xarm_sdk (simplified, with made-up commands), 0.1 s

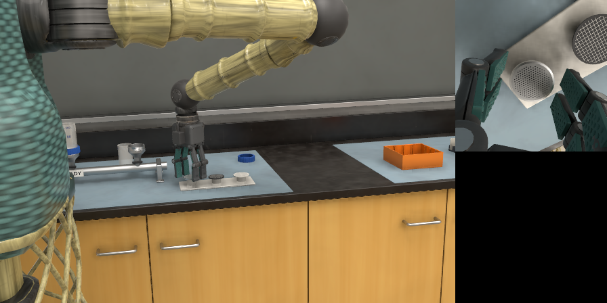R 588 -382 945, 0 0 -100, -71 -71 0, 60. Base. Camera -891 -430 1357, 97 -4 -23, -5 -100 -4
arm.set_servo_cartesian([587.7, -382.4, 944.5, 179.8, 0.0, -44.8])
arm.set_gripper_position(452)
base.move(0.0, 0.0, 0.0)

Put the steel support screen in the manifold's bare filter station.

arm.set_servo_cartesian([587.9, -383.0, 945.1, 179.8, 0.0, -44.8])
arm.set_gripper_position(324)
base.move(-0.2, 0.0, 0.0)
